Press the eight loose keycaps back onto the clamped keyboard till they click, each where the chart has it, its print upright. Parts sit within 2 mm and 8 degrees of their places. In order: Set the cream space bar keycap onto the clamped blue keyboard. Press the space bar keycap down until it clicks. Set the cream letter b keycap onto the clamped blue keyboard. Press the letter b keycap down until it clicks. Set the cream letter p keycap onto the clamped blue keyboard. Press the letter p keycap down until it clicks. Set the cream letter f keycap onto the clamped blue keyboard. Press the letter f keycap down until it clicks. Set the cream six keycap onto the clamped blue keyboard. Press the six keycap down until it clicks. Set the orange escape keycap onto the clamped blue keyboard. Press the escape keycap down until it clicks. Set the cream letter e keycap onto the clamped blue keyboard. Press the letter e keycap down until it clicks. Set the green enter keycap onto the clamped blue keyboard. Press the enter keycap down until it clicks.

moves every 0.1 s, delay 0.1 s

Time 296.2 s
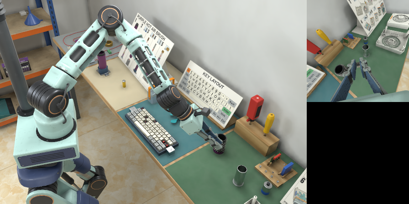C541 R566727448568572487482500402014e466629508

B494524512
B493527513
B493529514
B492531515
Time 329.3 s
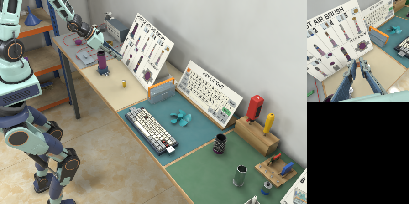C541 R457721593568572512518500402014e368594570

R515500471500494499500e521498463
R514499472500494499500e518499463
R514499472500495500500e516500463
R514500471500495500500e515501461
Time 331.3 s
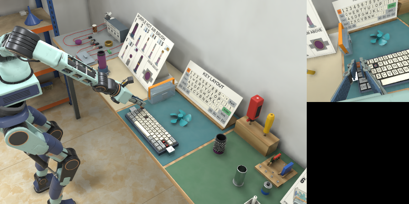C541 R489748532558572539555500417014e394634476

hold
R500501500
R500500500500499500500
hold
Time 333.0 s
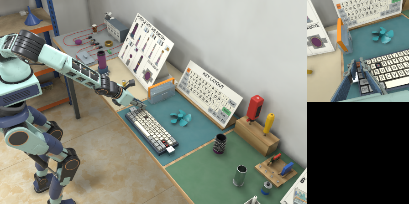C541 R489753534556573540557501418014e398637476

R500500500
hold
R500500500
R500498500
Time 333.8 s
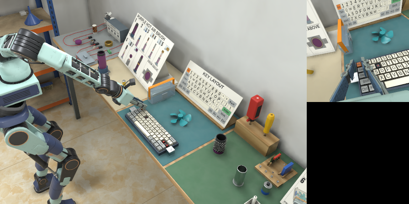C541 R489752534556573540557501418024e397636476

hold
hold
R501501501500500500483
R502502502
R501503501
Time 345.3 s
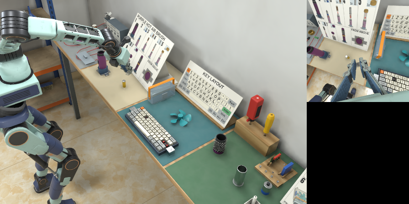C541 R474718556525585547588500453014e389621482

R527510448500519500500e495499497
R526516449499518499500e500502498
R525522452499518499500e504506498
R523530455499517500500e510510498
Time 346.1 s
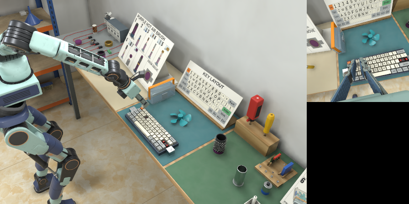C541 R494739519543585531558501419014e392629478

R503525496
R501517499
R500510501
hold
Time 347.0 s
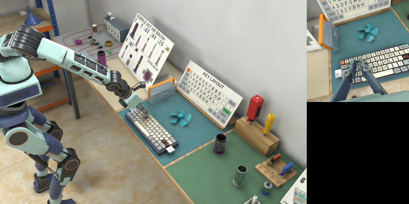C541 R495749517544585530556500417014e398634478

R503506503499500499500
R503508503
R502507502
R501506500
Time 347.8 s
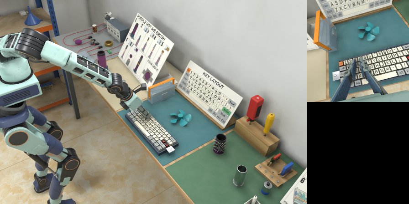C541 R496753518544585529556499417014e400637479

hold
hold
hold
R500499500
R500497500
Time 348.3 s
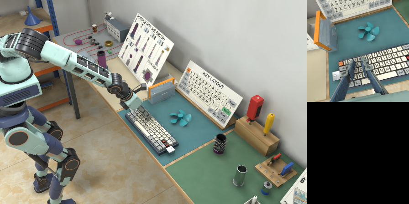C541 R496753518544585529556499417023e400637479

R500496500
R500497500
hold
hold
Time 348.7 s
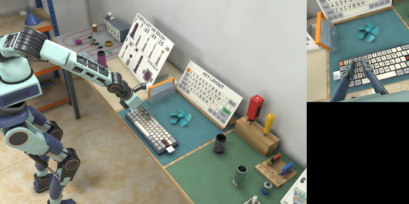C541 R496752518544585529556499417023e399636479

hold
R500500500500500500484
R500501501
R500502501
R500503500
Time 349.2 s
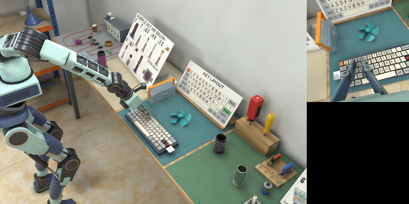C541 R496752518544585529556499417013e399636479

R501503499
R501504500
R500504500
R500504500
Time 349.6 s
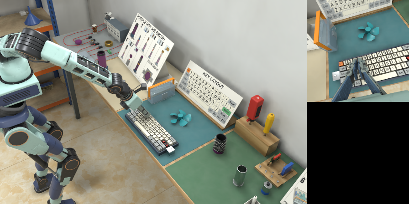C541 R496753518544585529556499417005e400637479

R500507500500500500497
R499510500
R499511499500500501507
R500512498500500501497
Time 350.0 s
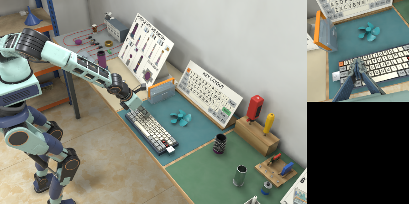C541 R496754519545584529556499417000e400637479

R500512498
hold
hold
hold
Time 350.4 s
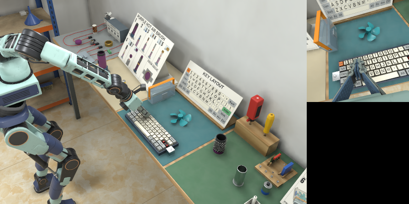C541 R496754519545584530556499417000e400638478

hold
R500505498
R500497499499500501526
R498483502499499501500
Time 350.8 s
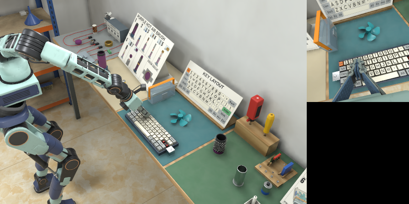C541 R496754519545584530556499417000e400638478

R496467508500498500500
R493457518501495499500e483478501
R489456528501492499500e481479500
R484460538501490499500e484481502
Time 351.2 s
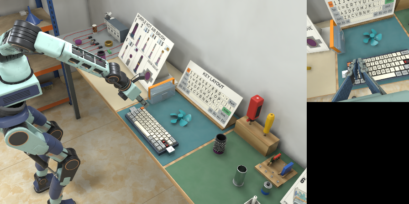C541 R493739524544584532561499420009e395630480

R480467546502488499500
R479476552503486498500
R478482554503485498500
R478489555503485498500e503502501
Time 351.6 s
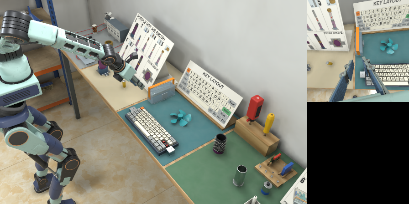C541 R484726544539582542574499433032e390622482

R477494557503484499500e508506500
R477498557503484499500e513509502
R478500557504485499500
R477501557504485499500
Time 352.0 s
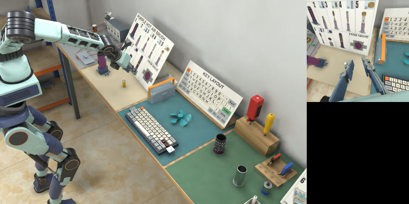C541 R474723569530579553588499452032e393623483

R477500557504484499500
R478500557504484499500e523515511
R478501557503485499500e525516514
R478501557503485499500
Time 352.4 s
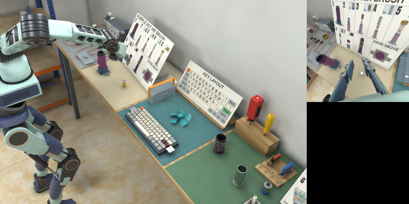C541 R464723594518576562596499473032e402627489

R478500556504485500500
R478500556504485500500
R478500558504485500500e529522526
R478501559504485500500e529525529
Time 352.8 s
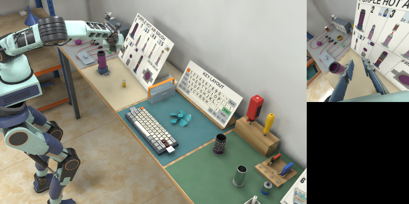C541 R454723618503573568600499496032e413634498

R478501558504485500500e527526533
R478503557503485500500e525527537
R478505557503485501500
R479511557504486501500
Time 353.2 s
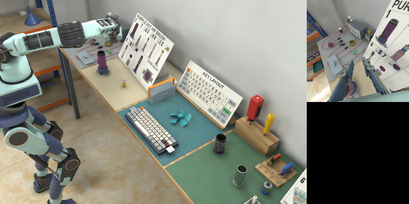C541 R444724644487570571598500519032e425645513

R479517555504486501500e518537546
R481525552503487500500e514542546
R483533548503488500500
R487537535503492501500
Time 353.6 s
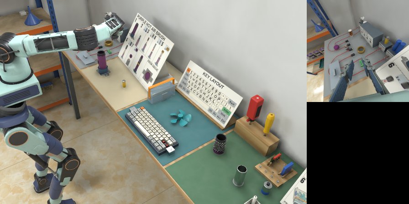C541 R435733667470566569592500539032e433661534

R492537522502495501500
R496531512
R498525506501499499500
R500516502
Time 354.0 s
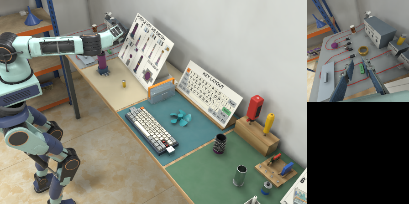C541 R431748676464564568589501546032e434676547

R501510500e500509501
R501505499e500505499
Re500502498
hold
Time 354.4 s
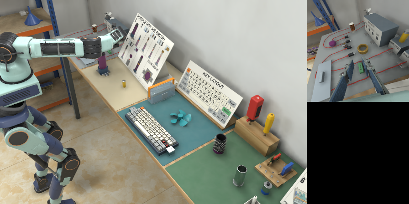C541 R431752677465564568589500546032e434680548

hold
hold
R501503500
R502506499
R502509499
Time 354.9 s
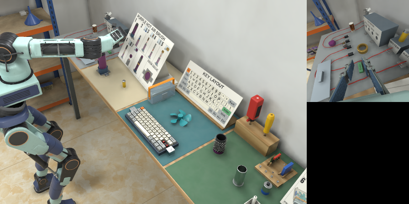C541 R432753676465564568589500546032e434681548

R502510499
R501510499
R501509499499501500500
R501507500
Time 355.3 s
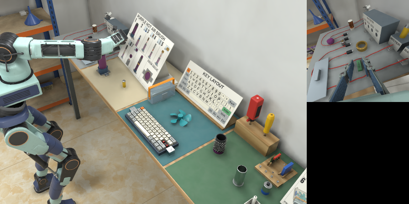C541 R432757676465564568589500546032e434683548

R500505500500500500500
hold
hold
R500500500500500500475
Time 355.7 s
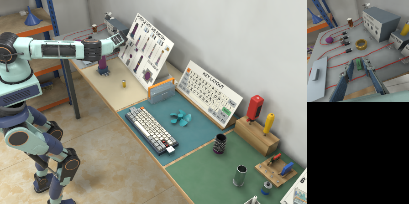C541 R432759676465564568589500546032e434684549

hold
hold
hold
hold
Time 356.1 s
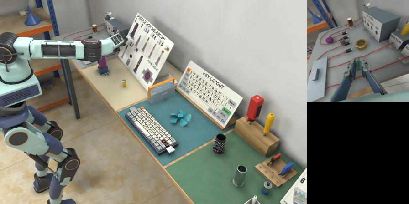C541 R432759676465564568589500546015e434684549

hold
hold
hold
R500496500
R501491500
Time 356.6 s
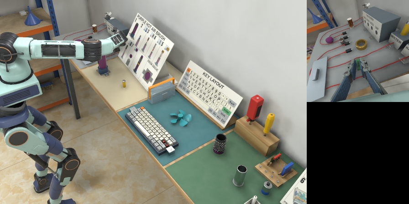C541 R432759676465564568589500546014e434684549

R501482498500501500500
R502473494500502500500e502481489
R505464486500506500500
R508459476500510500500
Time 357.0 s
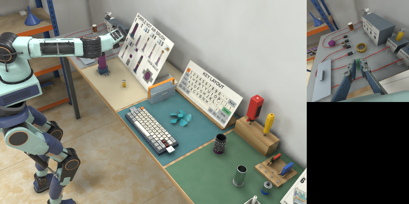C541 R433749674467564569590500543014e434679546

R512461465500514500500e496456457
R515464457500517501500
R517471451500520501500
R518478447500521500500
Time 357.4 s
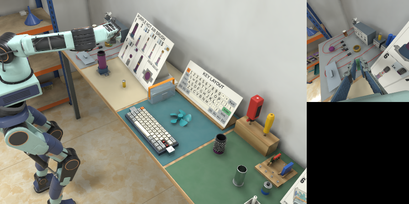C541 R439733658484564575598500521014e432658528

R519483446500522500500
R520488445500523501500
R520492446500523501500
R521495445499523500500
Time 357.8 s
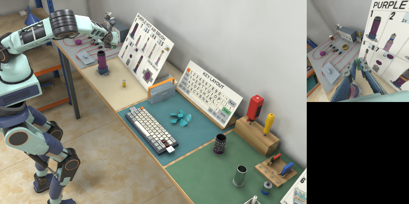C541 R448726634510564576599501486014e420634512

R520497445499523500500
R521499445500524500500
R521500446500524500500
R521500447499524500500
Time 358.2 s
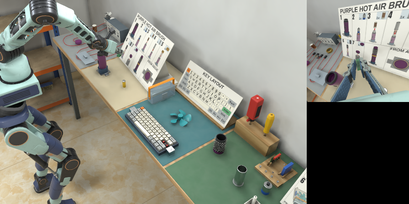C541 R457725610536564568588501453014e406618508

R522500446499524500500
R521500447499524500500
R522500447500524500500
R522500448500524500500
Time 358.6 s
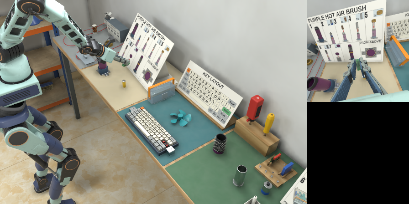C541 R466725586558564551566501424014e397608509

R522500448499524500500
R522500448499524500500
R523500449499524500500
R524500449500524500500
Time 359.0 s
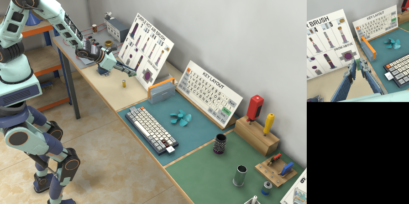C541 R476725563572564527534501406014e393604512

R524500449500524500500
R523499449499524500500
R524499449499524500500
R525500449500524500500
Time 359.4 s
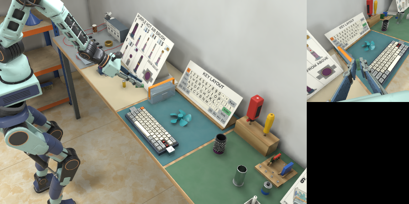C541 R486725540577564500499501400014e394604516

R526501448500524500500
R526501448500524500500
R526503450500524500500
R526506449500524500500
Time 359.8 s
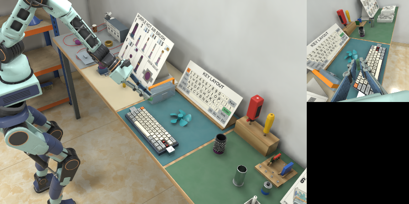C541 R497725516571564473463501407014e399606520

R526510450500523500500
R526514451500523500500
R526521452499522500500
R525527455499520500500
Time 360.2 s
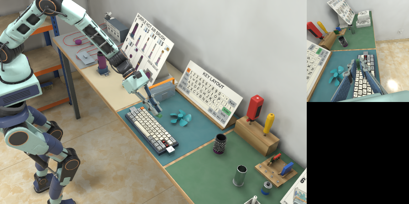C541 R508730494557565449433501426014e409615523

R520530465500516500500
R515531476500511499500e522539492
R509529487500506499500
R506525494500502499500
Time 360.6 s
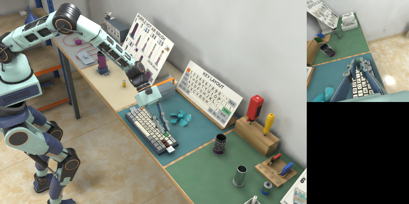C541 R516743479544565437418500443014e422633520

R504516499
R502511500500500500500
R500505501
R500502501
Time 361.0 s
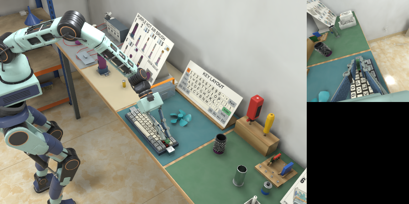C541 R517749478543564437417501444014e425640519

hold
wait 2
R500503500499500500500
R499507500498500500500
R499510500498500500500
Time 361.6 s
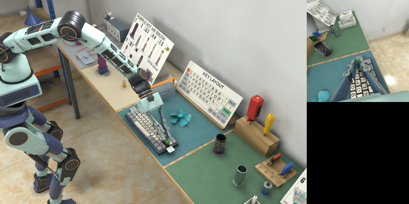C541 R517750478543564437417500444014e425641520

R499510500
R500508500
R500505500
R500503500
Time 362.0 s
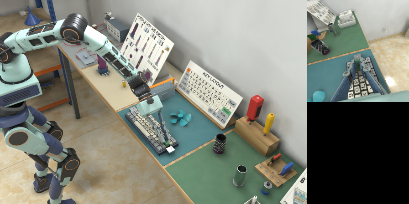C541 R516753478543563435417499444014e427644521

R500501500500500501510
hold
hold
hold
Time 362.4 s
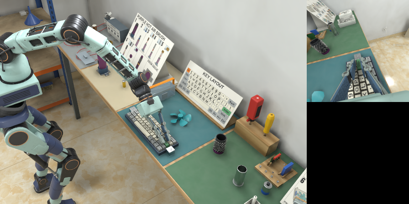C541 R516754478543563435417499444023e427644521

hold
R500499500
R500497500
R500496500
R500497500
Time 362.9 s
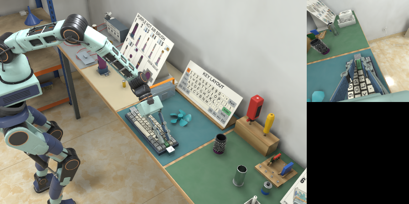C541 R516754478543563436417499444024e427644521

R500498500
hold
hold
hold
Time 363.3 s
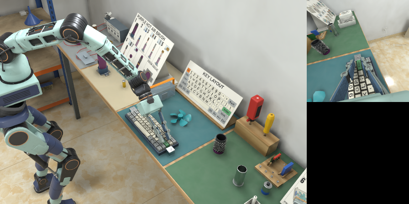C541 R516753479543563436417499444024e427643521

R501501499499501499483
R501502497
R501503498500501500500
R500503499
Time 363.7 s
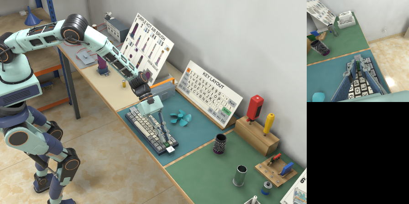C541 R517753478542563435417499445007e427644521

R500503500
R500503500
R500504500500498500500
R500505500500497500500
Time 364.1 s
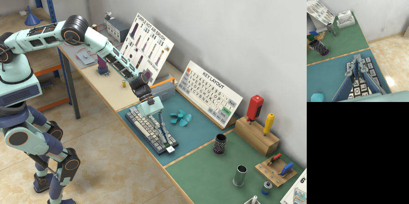C541 R517754478542563435417499445004e427645521

R499509500
R499513500
R499515500
R499517500
